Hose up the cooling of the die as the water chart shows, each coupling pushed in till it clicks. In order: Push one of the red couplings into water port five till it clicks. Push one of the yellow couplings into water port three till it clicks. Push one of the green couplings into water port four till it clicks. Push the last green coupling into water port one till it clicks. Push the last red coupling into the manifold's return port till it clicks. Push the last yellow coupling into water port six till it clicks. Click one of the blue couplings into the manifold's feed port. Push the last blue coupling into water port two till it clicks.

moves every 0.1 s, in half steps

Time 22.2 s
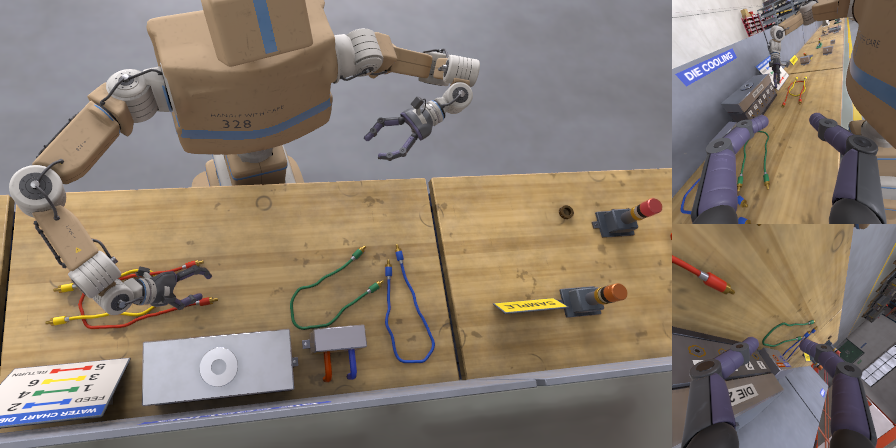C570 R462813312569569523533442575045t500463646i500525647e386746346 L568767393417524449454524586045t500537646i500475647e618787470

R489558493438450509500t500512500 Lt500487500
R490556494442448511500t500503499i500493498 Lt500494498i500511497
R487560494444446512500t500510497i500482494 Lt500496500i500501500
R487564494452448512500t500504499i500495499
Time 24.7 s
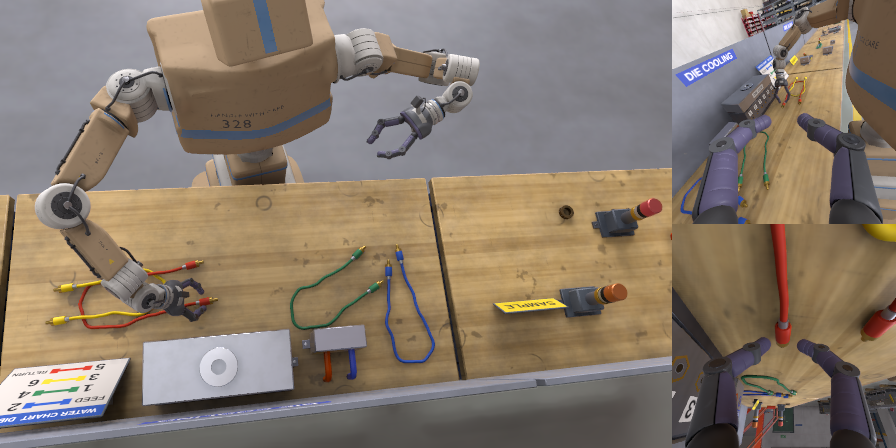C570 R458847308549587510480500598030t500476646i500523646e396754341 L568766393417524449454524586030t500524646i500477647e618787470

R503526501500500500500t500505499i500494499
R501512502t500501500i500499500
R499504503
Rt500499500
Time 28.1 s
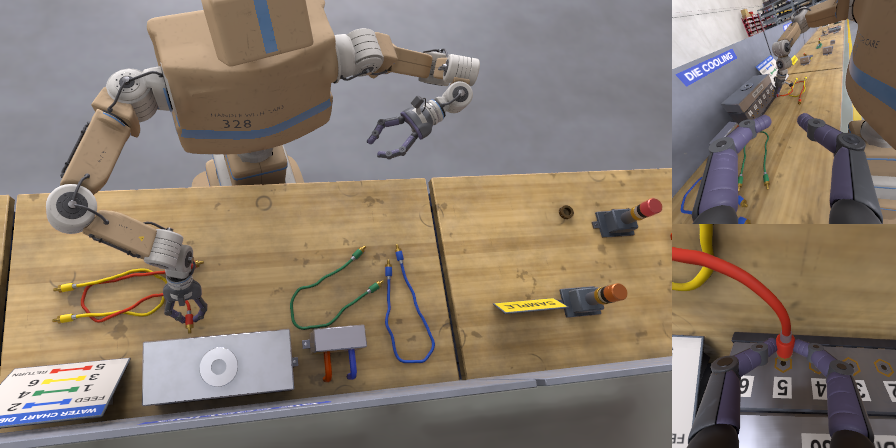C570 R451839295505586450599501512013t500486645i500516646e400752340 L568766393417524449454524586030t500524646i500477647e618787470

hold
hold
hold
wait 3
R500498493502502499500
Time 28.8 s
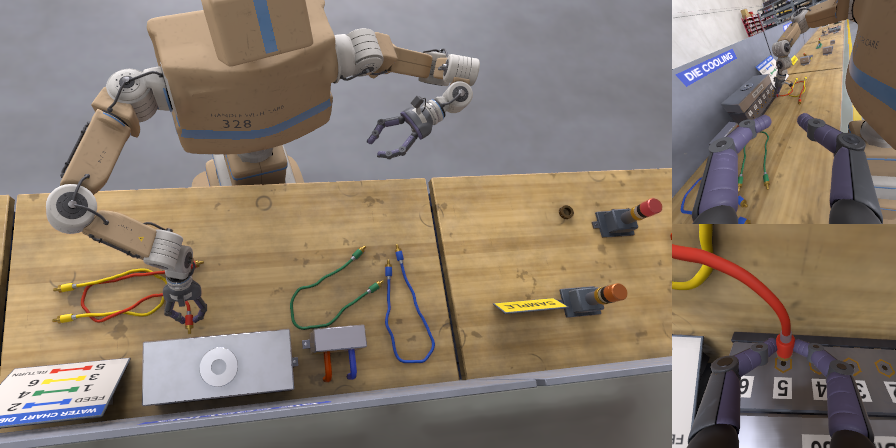C570 R451839294505586450599501512013t500486645i500516646e400752340 L568766393417524449454524586030t500524646i500477647e618787470

R504496486502504499500
R502496485
R500498488500502500500
R499498491
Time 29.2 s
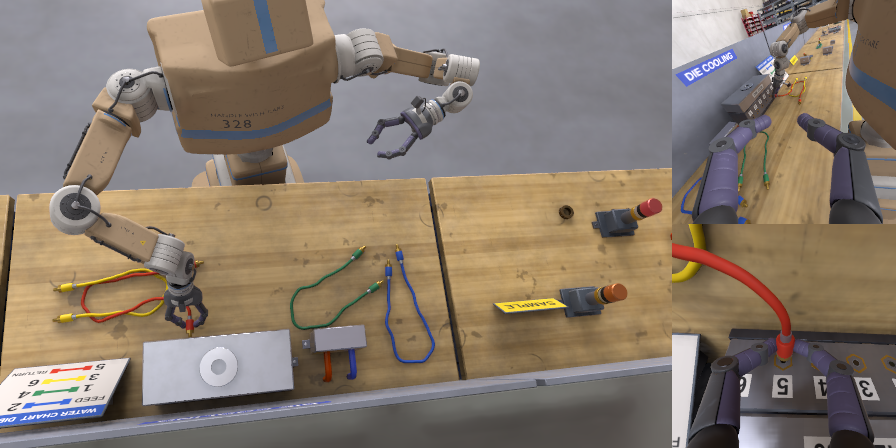C570 R452839291505587451600500510013t500486645i500516646e402752339 L568766393417524449454524586030t500524646i500477647e618787470

R499496491
R499496491
R499498491
R498498489
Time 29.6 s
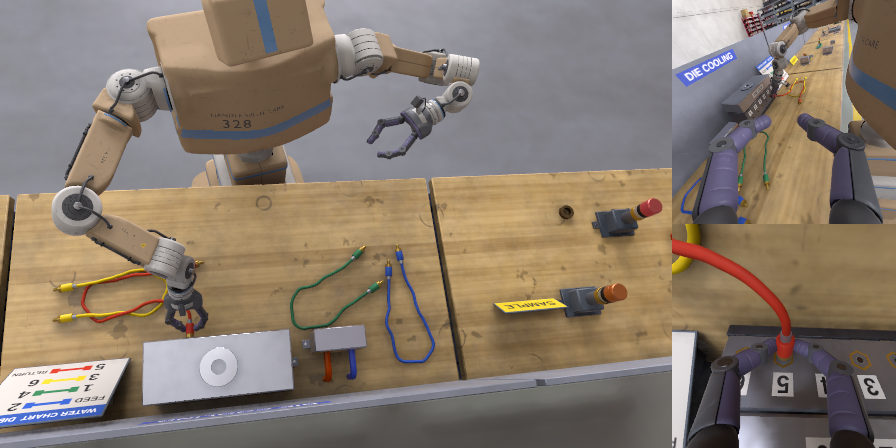C570 R452839289505587450600500510013t500486645i500516646e403752339 L568766393417524449454524586030t500524646i500477647e618787470

R499498487
R501496486500500500500
R500496481
R500496481
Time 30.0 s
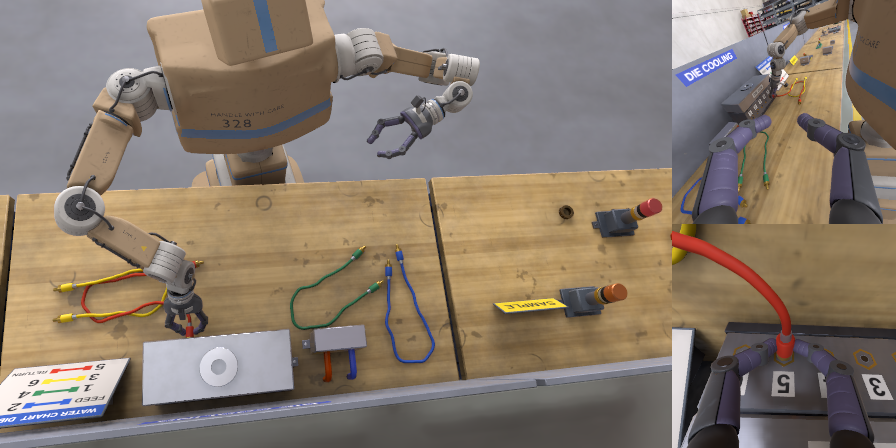C570 R452840286504587451599501510013t500486645i500516646e404753339 L568766394417524449454524586030t500524646i500477647e618786470

R501496478t500525487i500461476
hold
R500496488
Rt500526486i500462478
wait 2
R500496493
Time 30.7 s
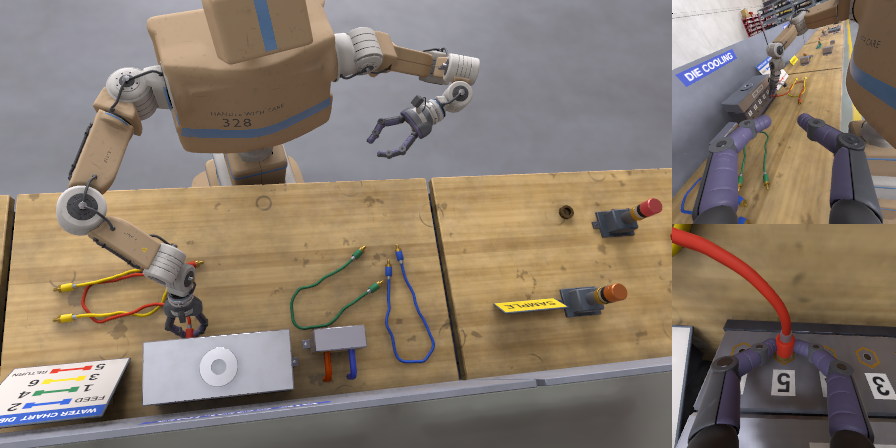C570 R452840285504587452599501510013t500486645i500516646e405753338 L568766394417524449454524586030t500524646i500477647e618786470

R499496498
R498496501
R499496505
hold
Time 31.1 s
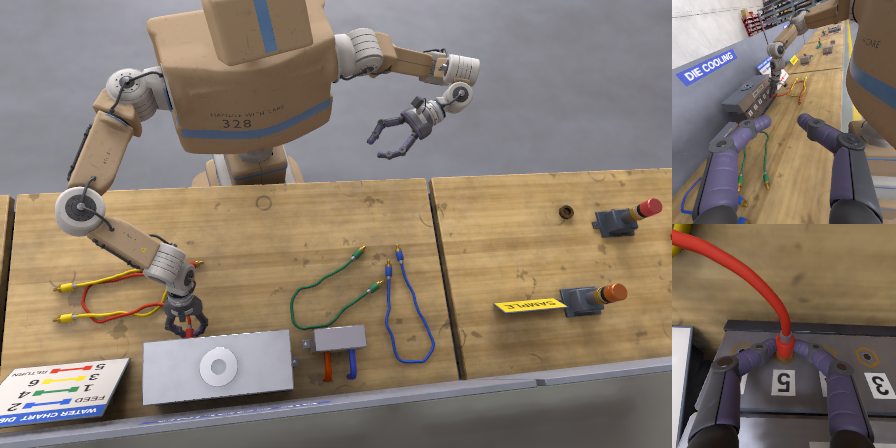C570 R452840285504587451600500510013t500486645i500516646e404753339 L568766393417524449454524586030t500524646i500477647e618786470

hold
Rt500520490i500470484
Rt500507497i500489496
Rt500499500i500501500
Rt500497500i500503500
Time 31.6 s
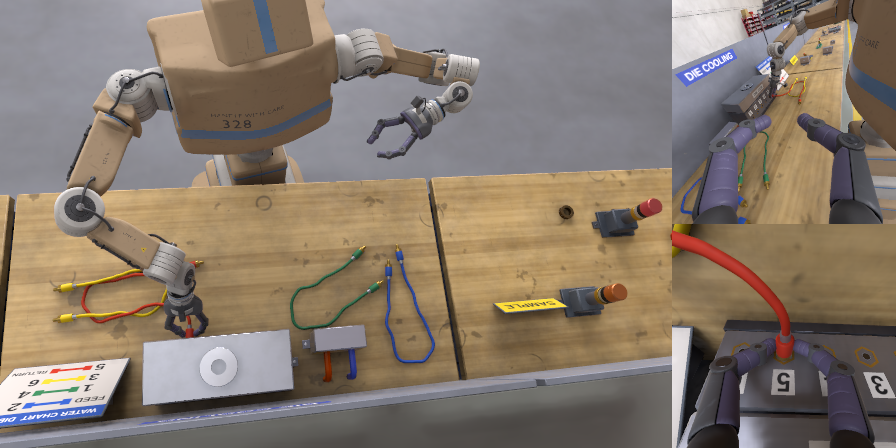C570 R452839286505587451600500510017t500484645i500518646e404753339 L568766393417524449454524586030t500524646i500477647e618787470

R498498504t500496500i500505500
Rt500493500i500506500
Ri500504500
hold
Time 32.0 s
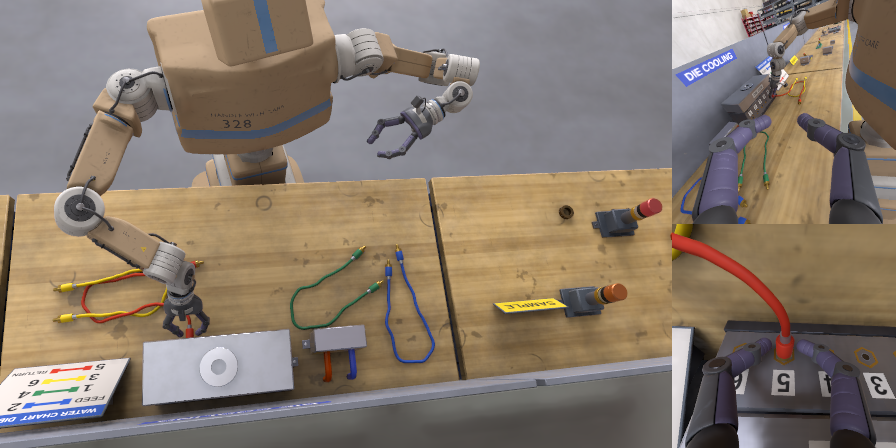C570 R452839286505587451600500510029t500477645i500523646e404753339 L568766393417524449454524586030t500524646i500477647e618787470

hold
Ri500500501
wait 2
R491476508
R478456513502504499500
R447456513506516499500e471468510
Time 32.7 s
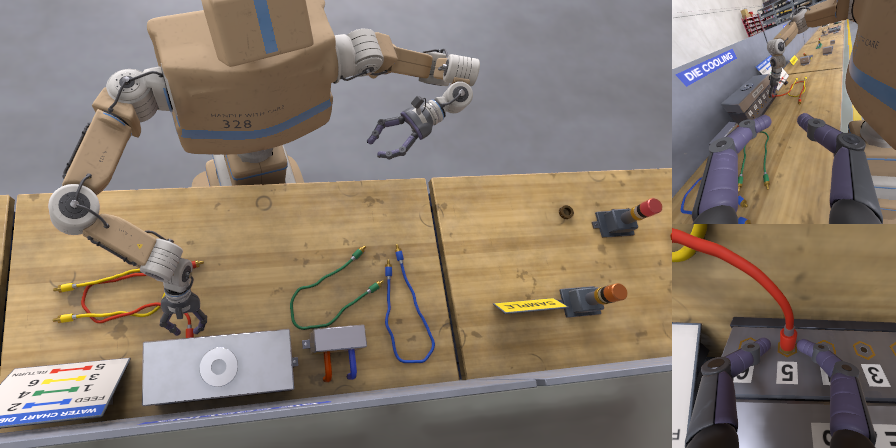C570 R450835287504587451600500509030t500476645i500523647e401750340 L568766393417524449454524586030t500524646i500477647e618787470

R417464512508530498500
R404478510510546497500t500500501
R403492509512556497500
R405496508512560497500
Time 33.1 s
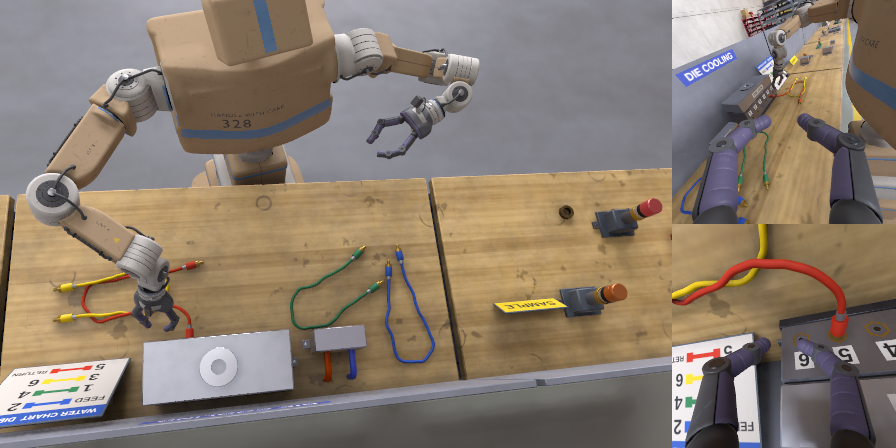C570 R431830289492590458597498477030t500476646i500523647e393747343 L567766393417524449454524586030t500524646i500477647e618787470

R404496510509560499500e491488505
R405498512505560501500e498482504
R406498514505560504500e503486501
R406498514501560506500e503494498
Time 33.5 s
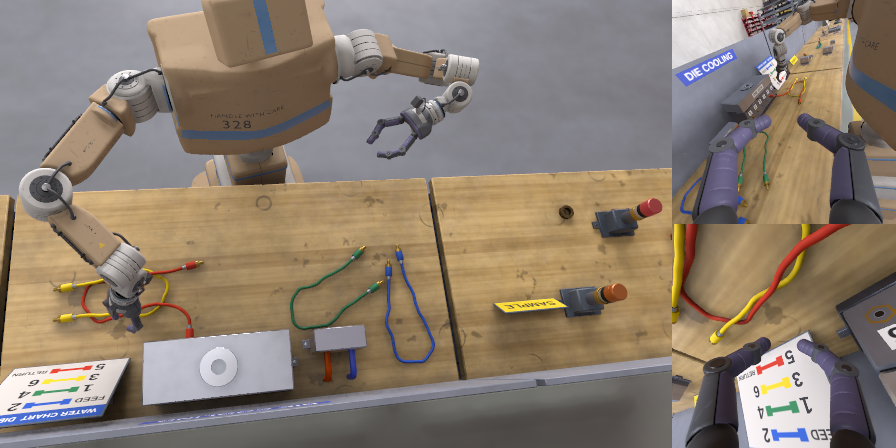C570 R409830292475592471577500436030t500476646i500523647e391744344 L568766393417524449454524586030t500524646i500477647e618787470

R407498511498560508500e503500498
R403502513496562509500e502508499
R406504514494560510500e503512498
R408512513493552511500
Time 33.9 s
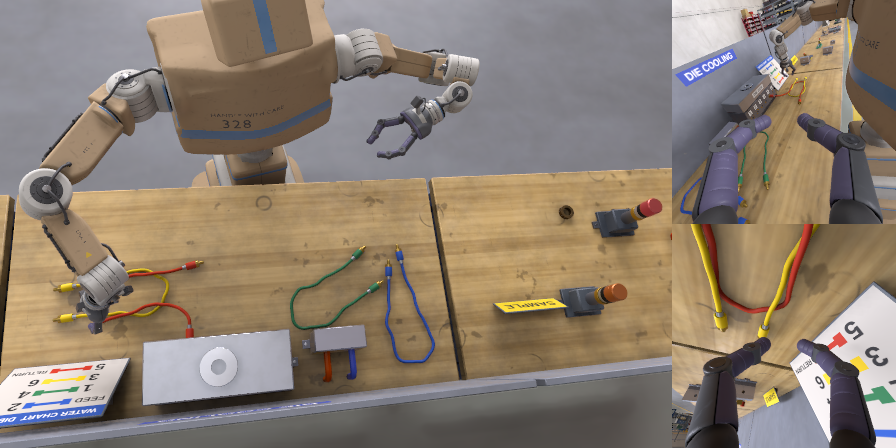C570 R388831294459590484540502408030t500476646i500523647e390745344 L567766393417524449454524586030t500524646i500477647e618787470

R412524513493546511500
R434540511496530509500
R462550506498512504500
R481540504
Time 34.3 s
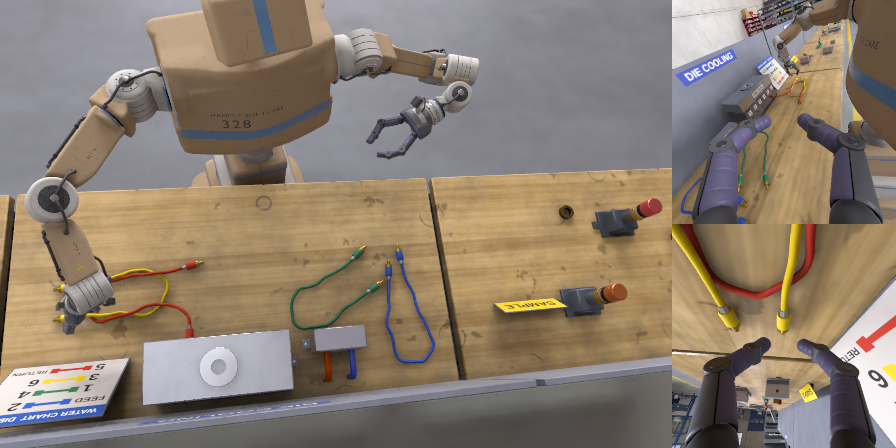C570 R374839296451587492517500401030t500476646i500523647e391752344 L567766393417525449454524586030t500524646i500477647e618787470

R495522503498500501500
R501508502
R501500502
hold
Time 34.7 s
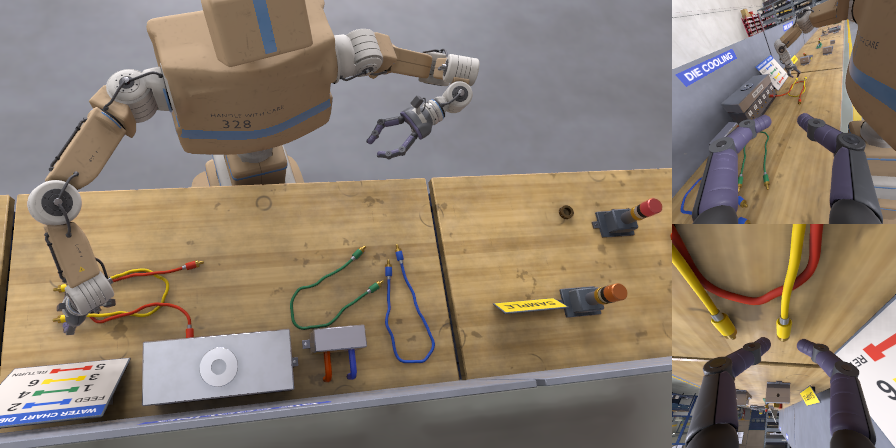C570 R373843296451587491517500401030t500476646i500523647e391754343 L567766393417525449454524586030t500524646i500477647e618787470

hold
hold
R497510502501500497500
R492524502
R490532503501500497500
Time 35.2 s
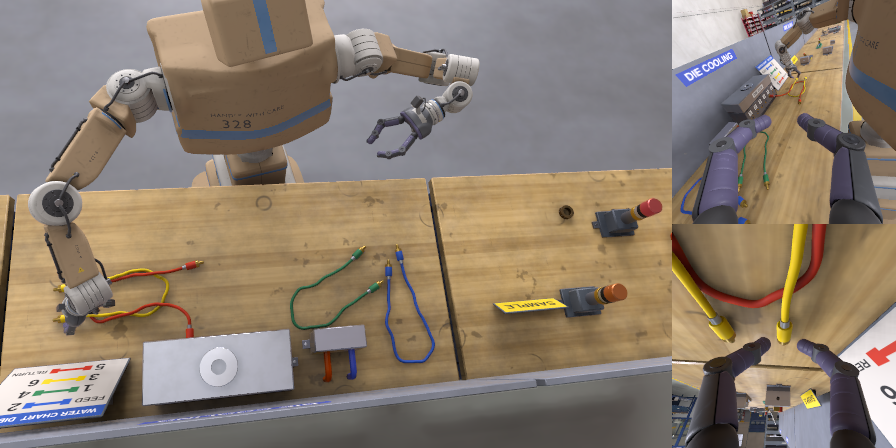C570 R372846296452587492517500401030t500476646i500523647e391755343 L567766393417524449454524586030t500524646i500477647e618787470

R492530502t500502499i500498499
R496522500i500499500
R498512501t500501500i500499500
L499498503
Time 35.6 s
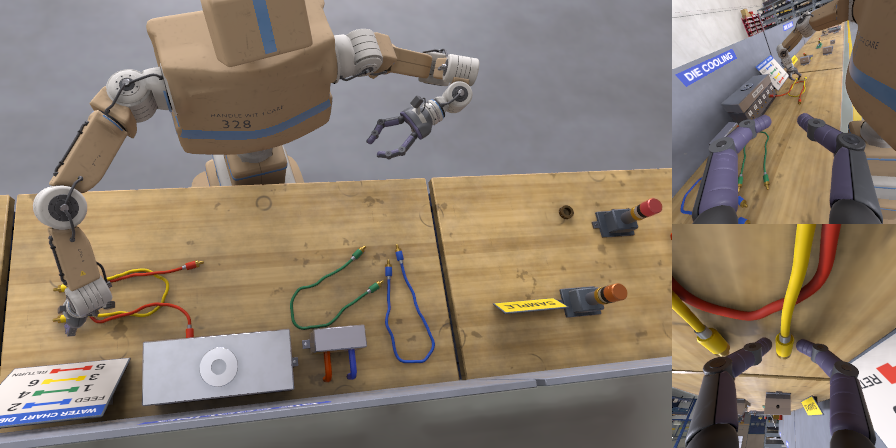C570 R371851296452588492517500401028t500478646i500522647e392759343 L567766393417525449454524586030t500524646i500477647e618787470

hold
Rt500505500i500495500
hold
Rt500505500i500494500
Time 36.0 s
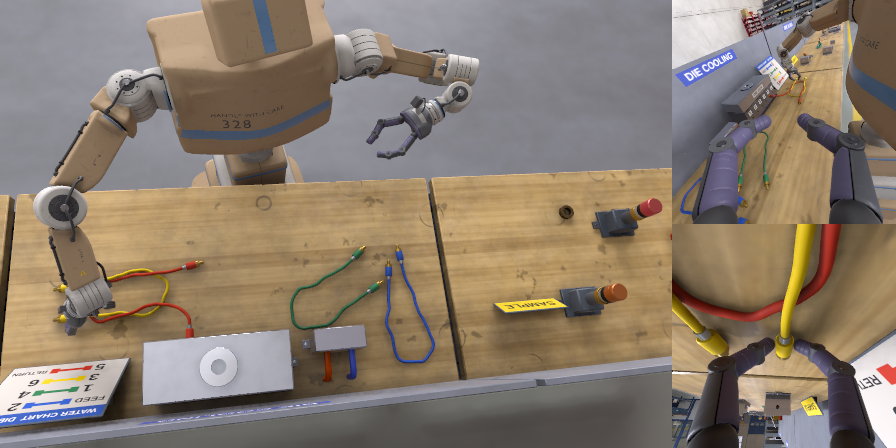C570 R371851296452588492517500401020t500482646i500518647e392759343 L567766393417525449454524586030t500524646i500477647e618787470

Rt500505500i500494500
Rt500503500i500497500
Rt500510496i500484494
Rt500520490i500470484
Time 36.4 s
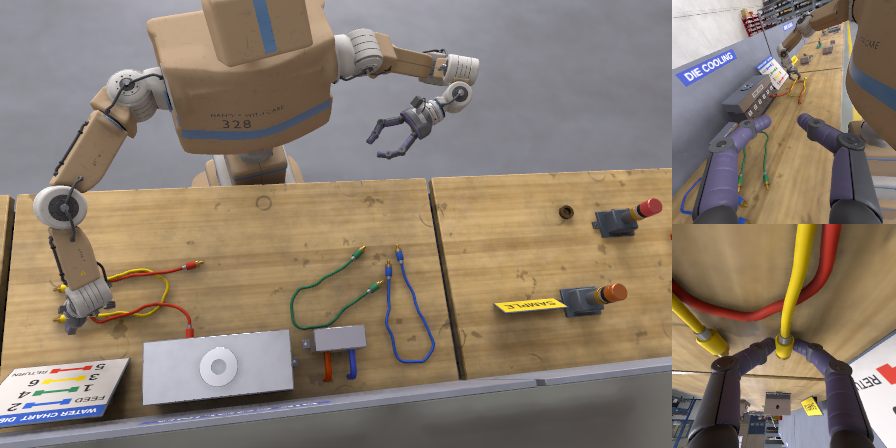C570 R371851296452588492517500401015t500484646i500516647e392759343 L567766393417524449454524586030t500524646i500477647e618787470

Rt500528484i500460474
Ri500461475
Rt500527485i500460475
hold
hold
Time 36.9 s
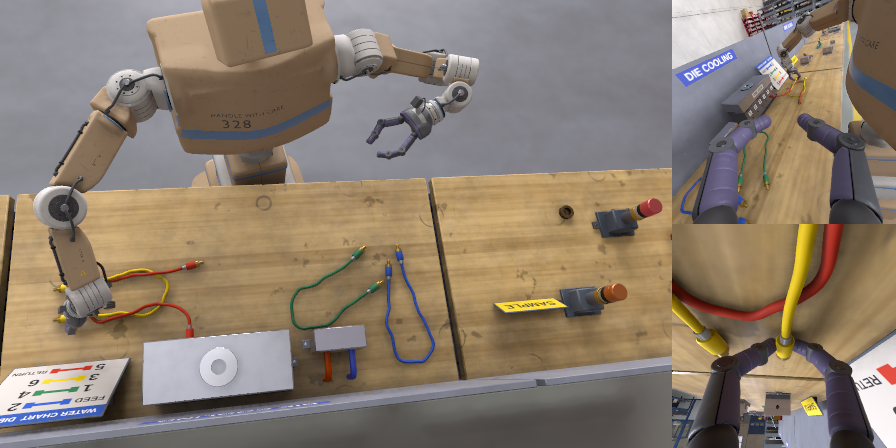C570 R371851296452588492517500401013t500485645i500516646e392759343 L567766393417525449454524586030t500524646i500477647e618787470

R504472502
R512446505501498497500
R532424507501492497500
R553416508502484496500
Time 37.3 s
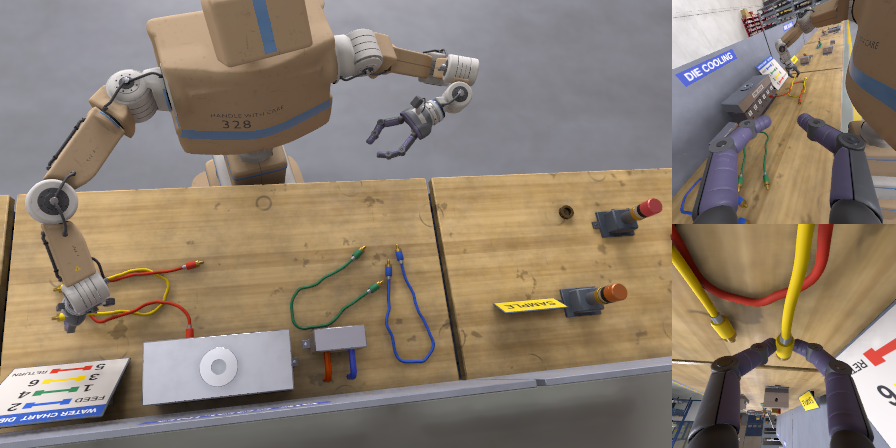C570 R375842296454588491520500402013t500485645i500516646e389753344 L567766393417525449454524586030t500524646i500477647e618787470

R577422508503472494500e497440506
R592440510502460492500e504448502
R603456513503452494500e513454499
R603470513503450494500e520460498
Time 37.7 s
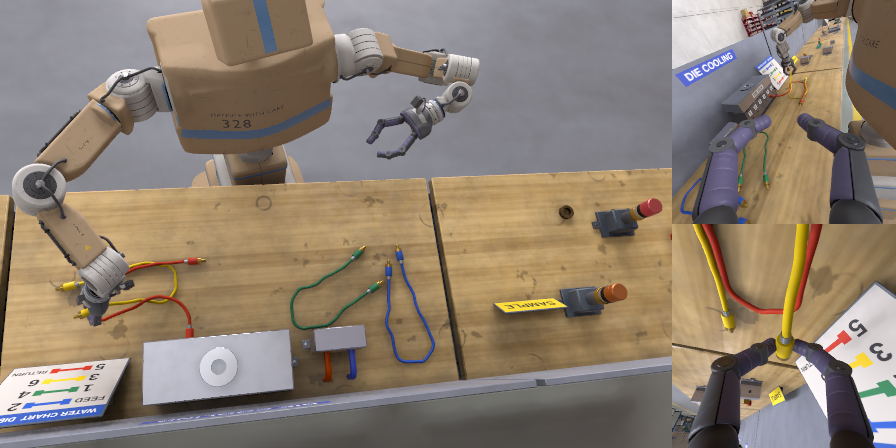C570 R394828298462590480546500411013t500485645i500516646e389741346 L567766393417524449454524586030t500524646i500477647e618786470

R608478513503450494500
R610484514500450493500
R609490512497448495500
R607494511496450498500
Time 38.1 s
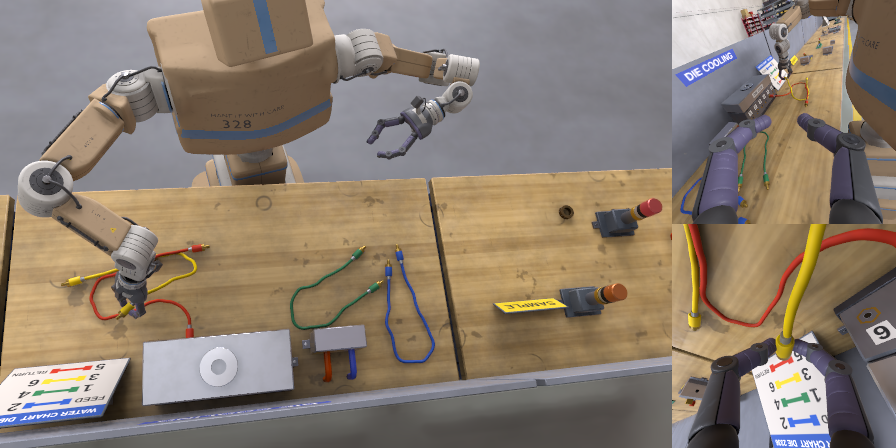C570 R418825300476591467576497436013t500485645i500516646e394737344 L568766393417524449454524586030t500524646i500477647e618787470

R608498513495450499500
R608500513493450500500e551494484
R608504510491450501500
R606506507490450503500
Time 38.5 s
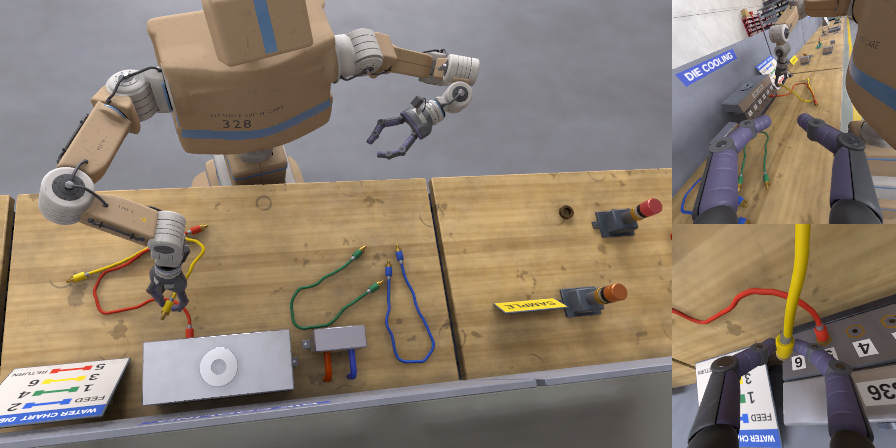C570 R443826302490589456595496469013t500485645i500516646e405736340 L568766393417524449454524586030t500524646i500477647e618787470

R605510505487450505500
R603514502486454504500
R603522497488462503500
R595532492490472503500
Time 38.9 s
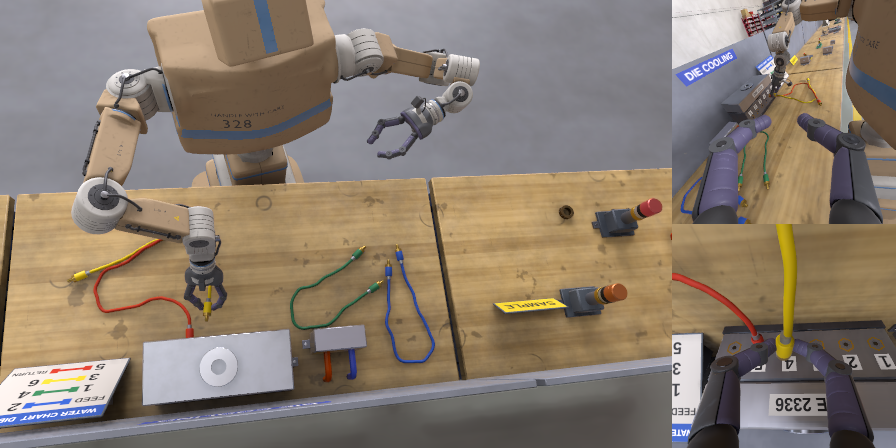C570 R467829302503585447600499503013t500485645i500516646e420740338 L568766393417524449454524586030t500524646i500477647e618787470

R575540486494484501500
R549542480497494499500
R522534482
R503518489
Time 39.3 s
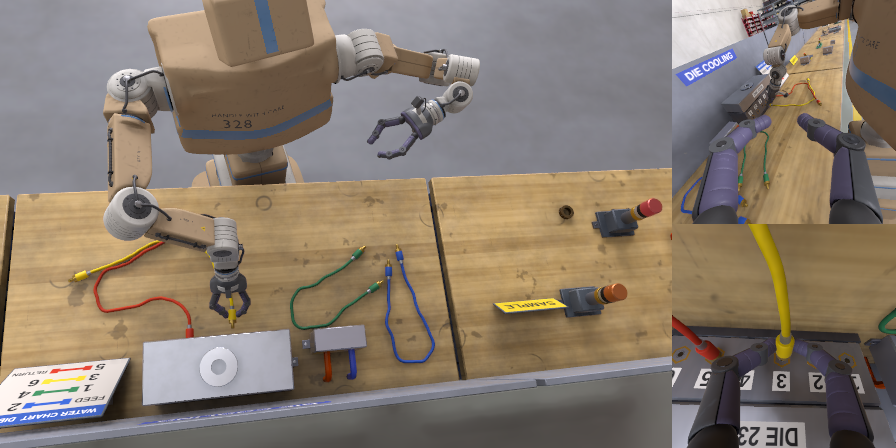C570 R480838298506583445599500511013t500485645i500516646e431748337 L568766393417524449454524586030t500524646i500477647e618787470

R498506497
hold
hold
hold
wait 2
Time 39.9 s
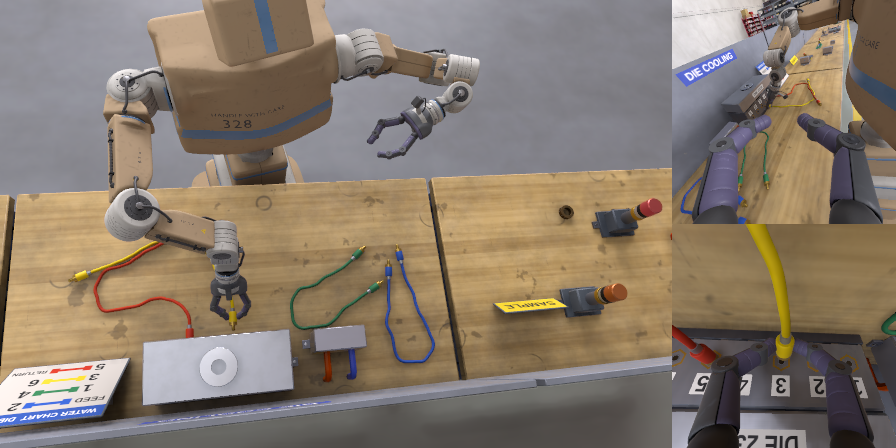C570 R480840297506583445599500511013t500485645i500516646e431749337 L568766393417524449454524586030t500524646i500477647e618787470

R496498500
hold
hold
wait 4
R496496493
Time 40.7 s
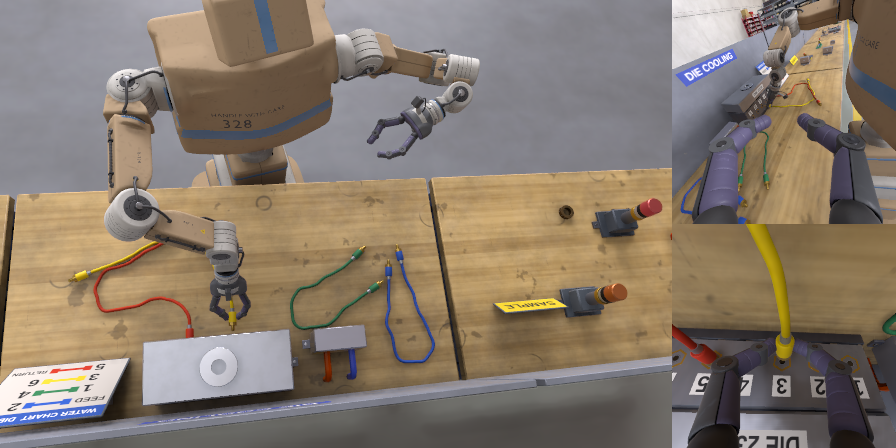C570 R480840297506583445599500511013t500485645i500516646e431749337 L568766393417524449454524586030t500524646i500477647e618787470

R496496486503500501500
R498496485
R499496487
R499496491
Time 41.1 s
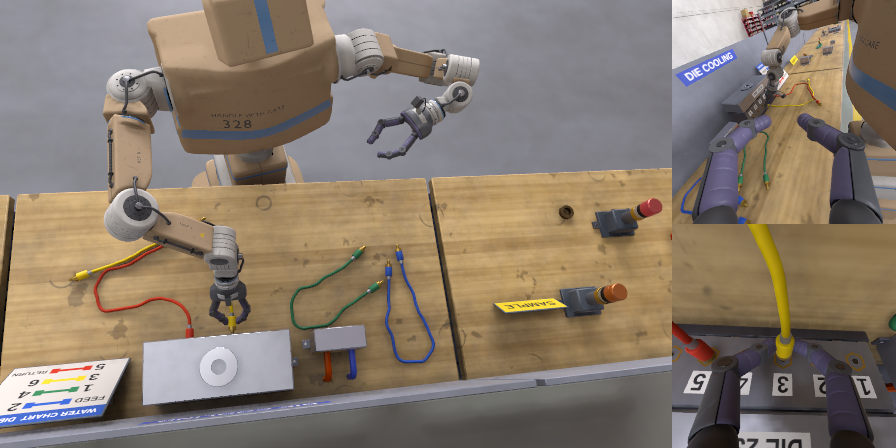C570 R480839294506584446599500511013t500485645i500516646e431749337 L568766393417524449454524586030t500524646i500477647e618787470

R499496494
R498498492
R497498490
R497498488
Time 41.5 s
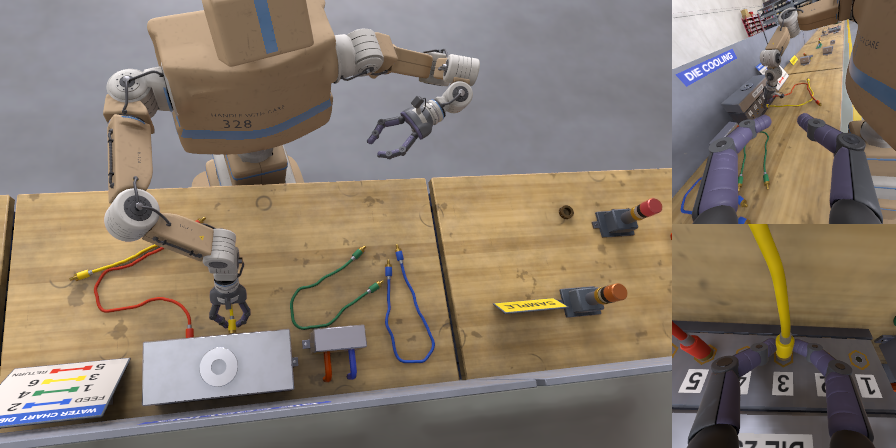C570 R480839292506584446599500511013t500485645i500516646e431750337 L568766393417524449454524586030t500524646i500477647e618787470

R499496487
R500496484500500500500
R498496480
R498496480
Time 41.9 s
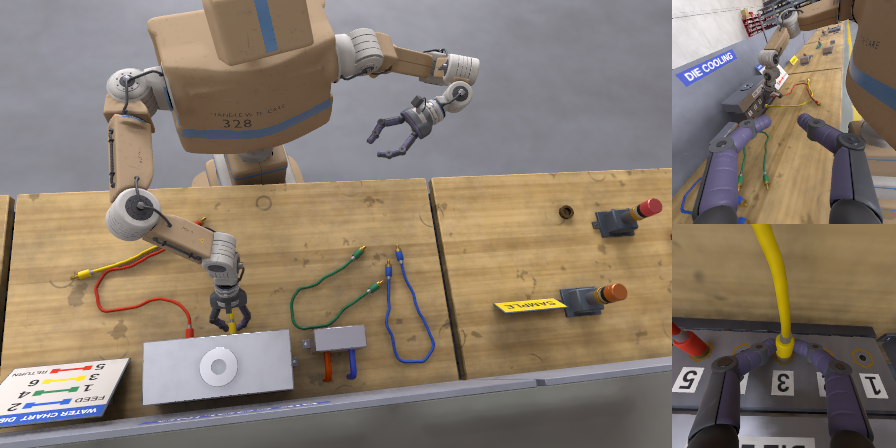C570 R480840289506584447599500511013t500486645i500516646e431750337 L568766394417524449454524586030t500524646i500477647e618787470

R498496478
R498496478t500526487
Rt500527485
hold
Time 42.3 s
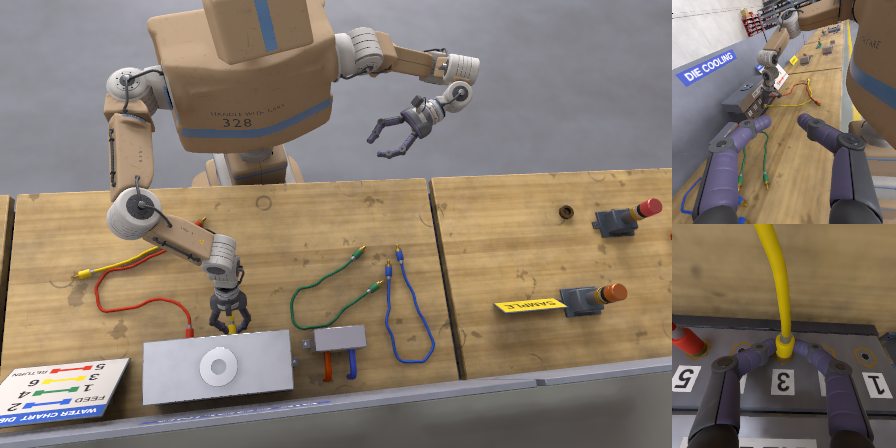C570 R480840288506585447599500512013t500486645i500516646e432751337 L568766394417524449454524586030t500524646i500477647e618786470

hold
R498496492
R498496497
R497496502
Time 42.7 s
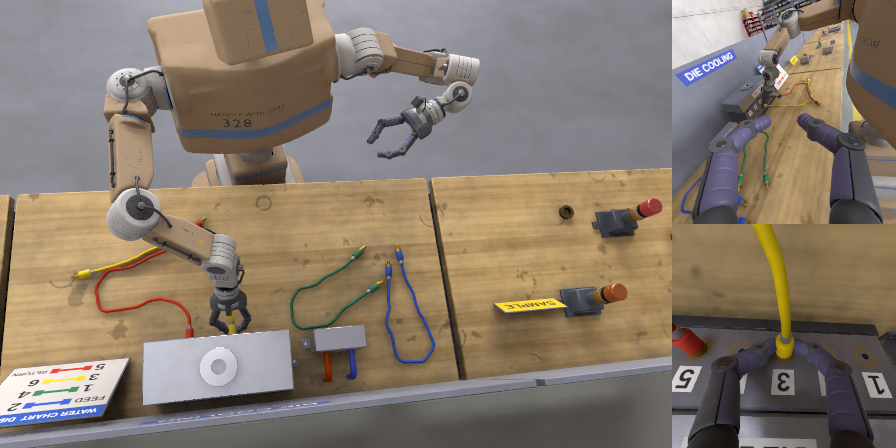C570 R480840288506584447599500511013t500486645i500516646e432750337 L568766393417524449454524586030t500524646i500477647e618786470

R497496506
hold
hold
hold
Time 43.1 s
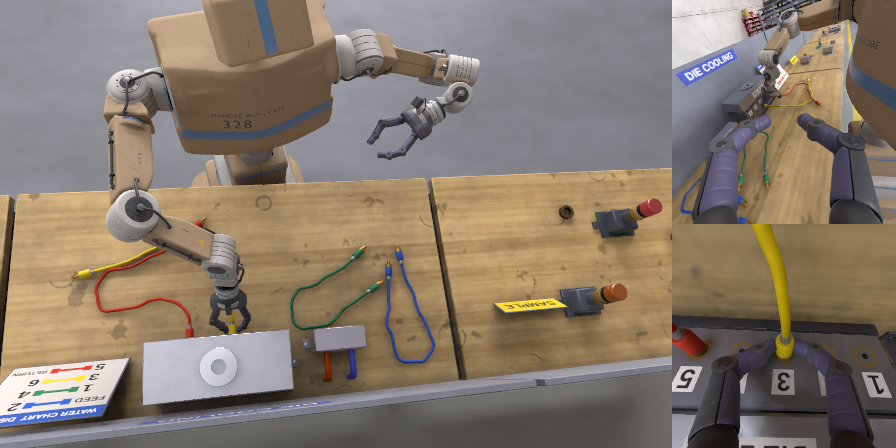C570 R480840288506584446599500511013t500486645i500516646e431750337 L568766393417524449454524586030t500524646i500477647e618787470

hold
Rt500514494i500478490
Rt500499500i500499500
Rt500498500i500502500
Rt500496500i500504500
Rt500494500i500506500
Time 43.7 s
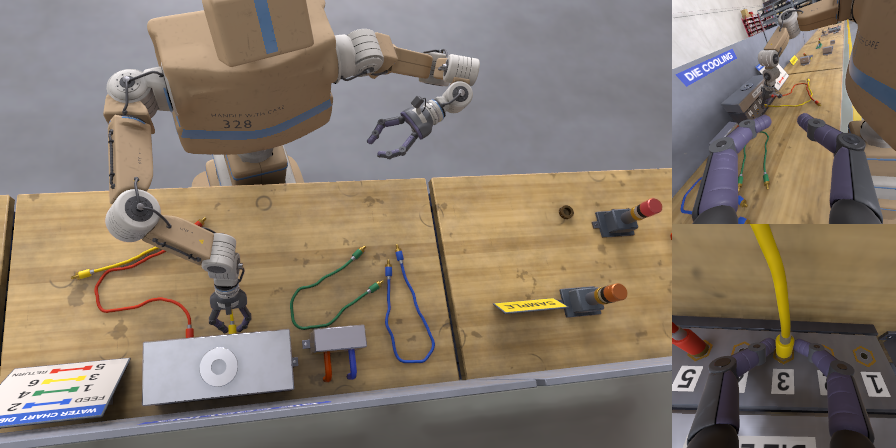C570 R480839289506584446599500511019t500482645i500519647e431750337 L568766393417524449454524586030t500524646i500477647e618787470

Rt500493500i500506499
R497498502t500496501i500504500
hold
hold
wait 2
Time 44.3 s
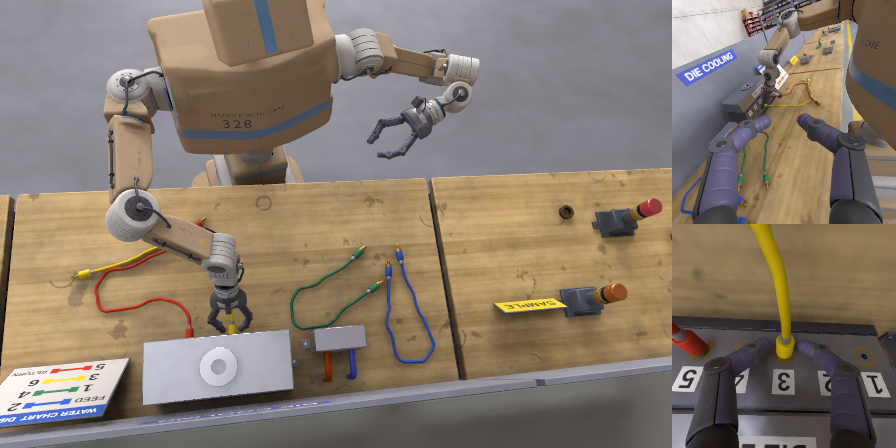C570 R480839289506584446599500511031t500476646i500524647e431750337 L568766393417524449454524586030t500524646i500477647e618787470

R497478511e503482501
R495458524t500499500e497466502
R493446544
R492444558
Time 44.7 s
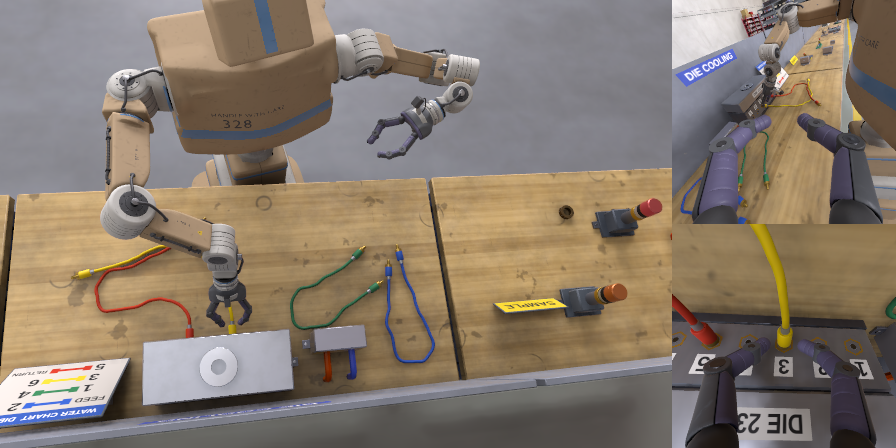C570 R480832294506584446599500511031t500476646i500524647e430744337 L568766393417524449454524586030t500524646i500477647e618787470

R490450562
R491464556
R494478541
R497488523
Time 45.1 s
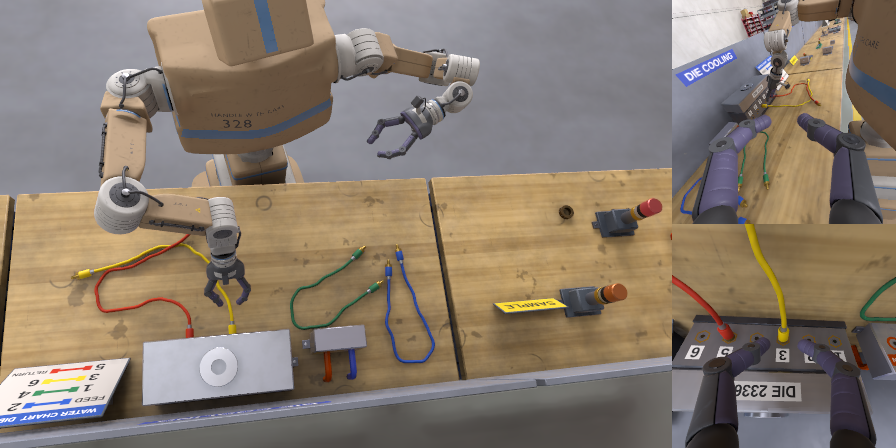C570 R478824305506584446599500511032t500476646i500524647e429738338 L568766393417524449454524586030t500524646i500477647e618787470

R496494509
hold
hold
hold
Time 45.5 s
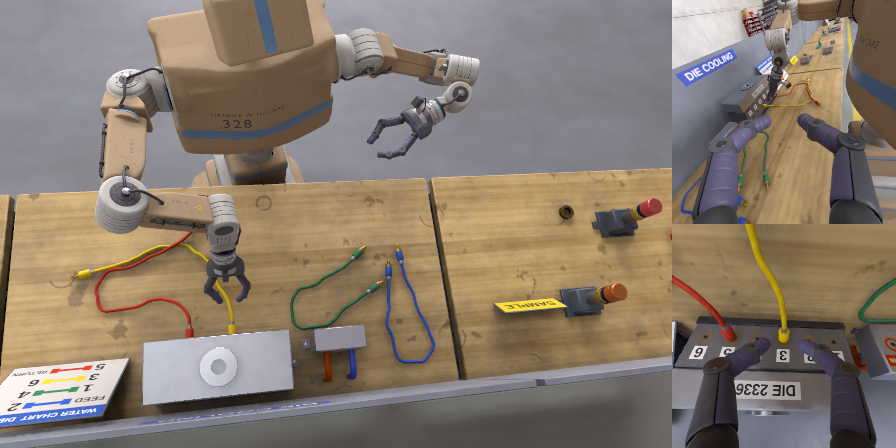C570 R478824306506584446599500511032t500476646i500524647e429738338 L568766393417524449454524586030t500524646i500477647e618787470

B500501503
B500505512
B499509524
B498514536
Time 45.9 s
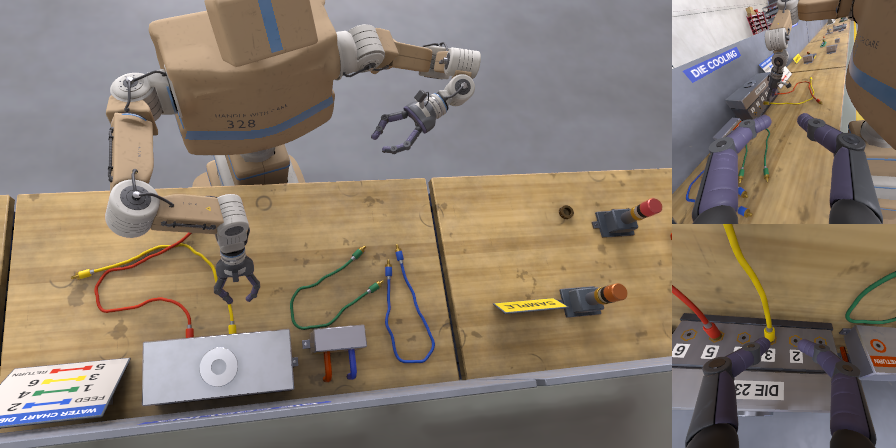C570 R487824307509584447599500516032t500476646i500524647e434738337 L572766398420525445450524583030t500524646i500477647e619787476

B497519548
B496522557
B496524564
B496527570
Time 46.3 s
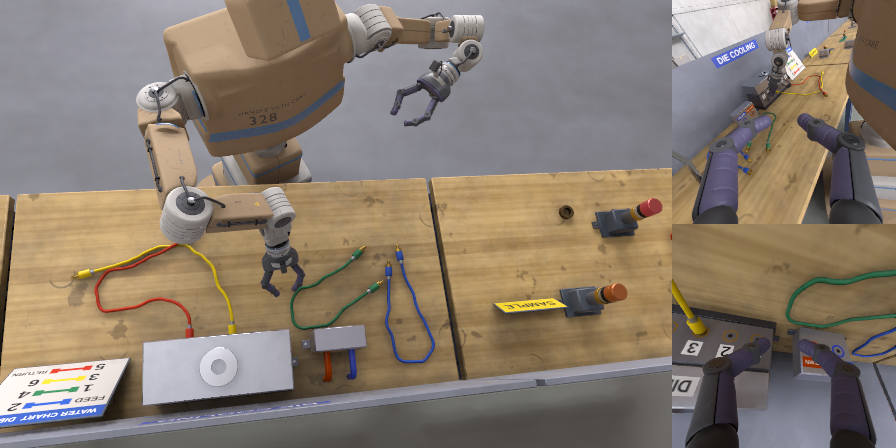C570 R519824314518584449594500533032t500476646i500524647e460738334 L586766419431524432436524573030t500524646i500477647e618787502

B495529575
B494529577
B495529576
B496527570
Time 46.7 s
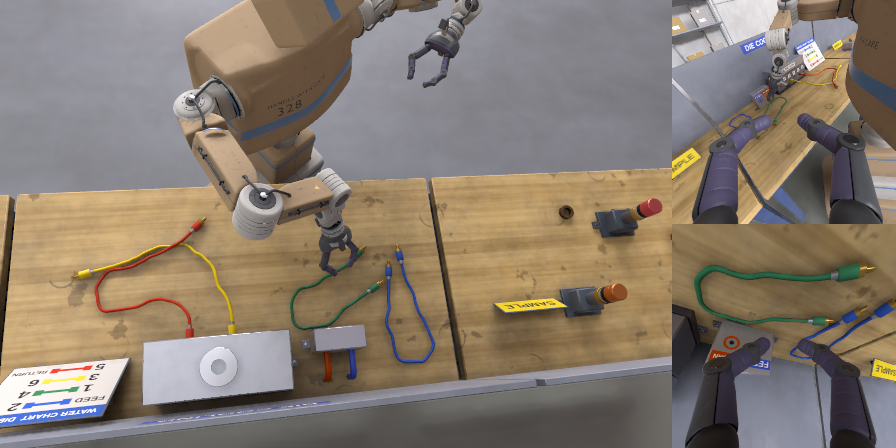C570 R558824331529584454584500554032t500476646i500524647e495738337 L599766449449524418421524556030t500524646i500477647e611787536

B495526566
B496522557
R496498500 B497518547
B498514536
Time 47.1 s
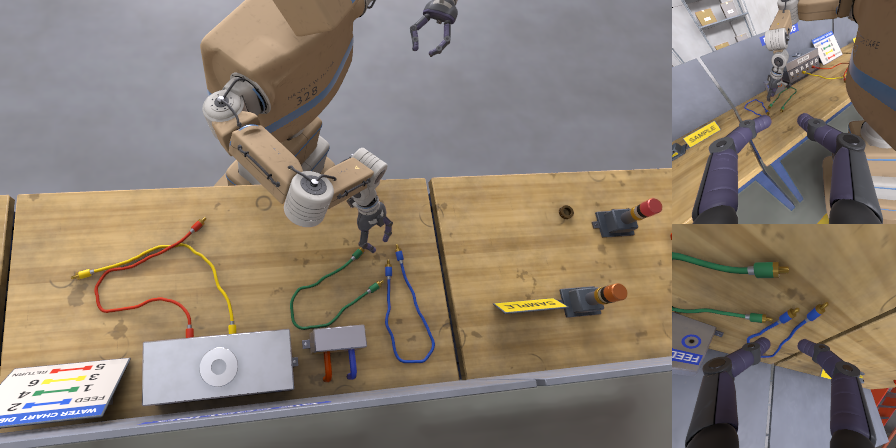C570 R582824349536584460574500567032t500476646i500524647e521738345 L603766472463524410413524543030t500524646i500477647e600787561

B499510525
B499505513
hold
hold
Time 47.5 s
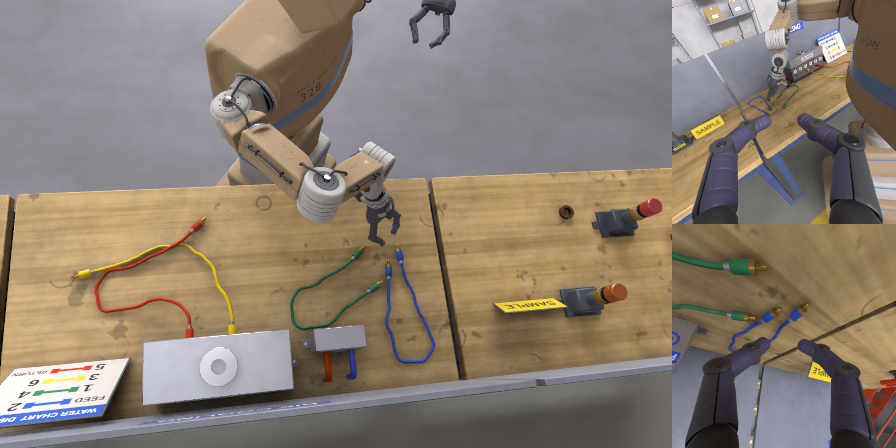C570 R586824353538584461572500570032t500476646i500524647e528738348 L603766476466524409411524540030t500524646i500477647e596787568

hold
hold
hold
hold
